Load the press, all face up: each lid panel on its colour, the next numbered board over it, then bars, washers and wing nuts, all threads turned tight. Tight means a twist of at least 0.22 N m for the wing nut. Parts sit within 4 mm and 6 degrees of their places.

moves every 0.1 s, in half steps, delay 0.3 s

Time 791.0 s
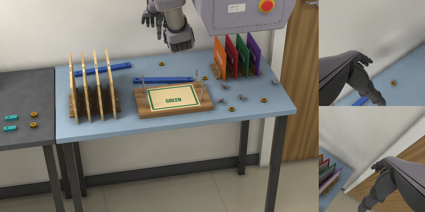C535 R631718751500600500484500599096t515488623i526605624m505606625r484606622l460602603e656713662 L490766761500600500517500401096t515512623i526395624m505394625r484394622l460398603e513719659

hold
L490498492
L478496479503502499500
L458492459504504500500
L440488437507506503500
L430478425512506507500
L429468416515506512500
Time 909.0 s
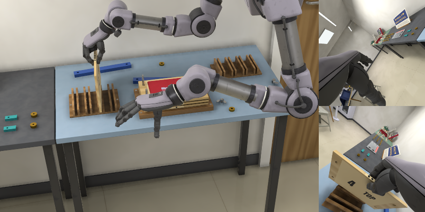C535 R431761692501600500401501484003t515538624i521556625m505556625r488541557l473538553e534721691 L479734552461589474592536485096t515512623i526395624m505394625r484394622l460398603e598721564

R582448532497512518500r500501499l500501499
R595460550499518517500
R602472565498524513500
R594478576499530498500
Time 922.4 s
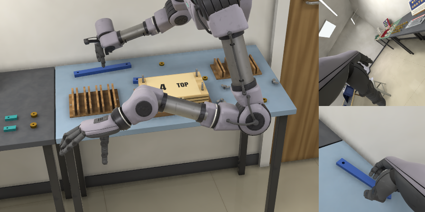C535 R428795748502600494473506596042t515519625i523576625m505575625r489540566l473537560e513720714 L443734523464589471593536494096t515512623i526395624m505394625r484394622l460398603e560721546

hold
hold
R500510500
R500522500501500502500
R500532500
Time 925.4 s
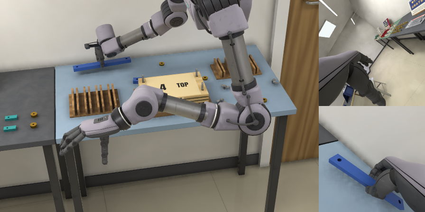C535 R427800753500600500472500596022t515530624i522567625m505567625r488542556l472539551e509721712 L443734523464589471593536494096t515512623i526395624m505394625r484394622l460398603e560721546

B453508471
B445510466
B444510466
B448510468
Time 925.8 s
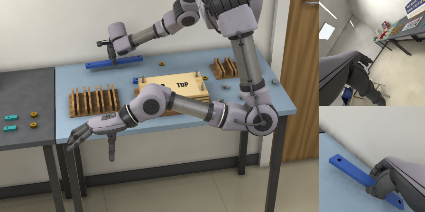C535 R445800758500600500477500597022t515530624i522567625m505567625r488543556l472540551e521721713 L449734527462589473593536489096t515512623i526395624m505394625r484394622l460398603e566721545

B456508473
B469505481
B484503490
hold
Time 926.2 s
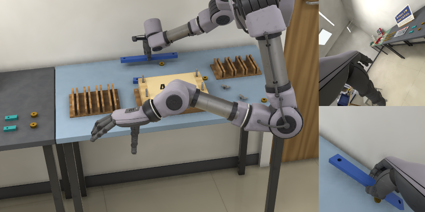C535 R484800765500600500487500599022t515530624i522567625m505567625r488543556l472540550e554721713 L465734536460589477591536480096t515512623i526395624m505394625r484394622l460398603e582721541

hold
hold
hold
hold
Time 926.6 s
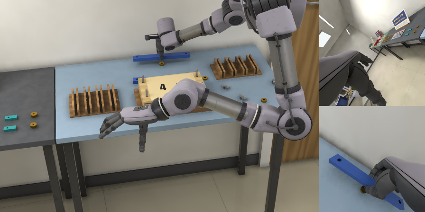C535 R493800766499600500489500599022t515530624i522567625m505567625r488543556l472540550e566721712 L468734537459588478590536478096t515512623i526395624m505394625r484394622l460398603e588721539

hold
hold
R500496500500498500500
R495492496500488500500
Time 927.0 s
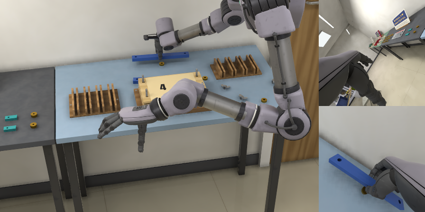C535 R492800767500600500489500599022t515530624i522567625m505567625r488543556l472540550e566721712 L468734538459589478591536478096t515512623i526395624m505394625r484394622l460398603e587721539

R487486492500476500500
R479476485499458498500
R475468476499444498500
R474466467499436498500
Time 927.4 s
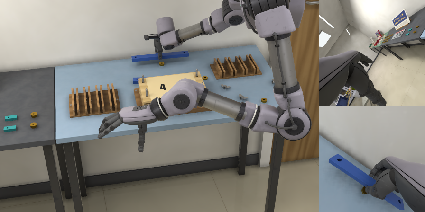C535 R492799766500600500483500599022t515530624i522567625m505567625r488543556l472540550e567721713 L468734538459589478591536478096t515512623i526395624m505394625r484394622l460398603e587721539

R476466460500434500500
R480468458498434501500
R485468454498434501500
R488466452498432501500
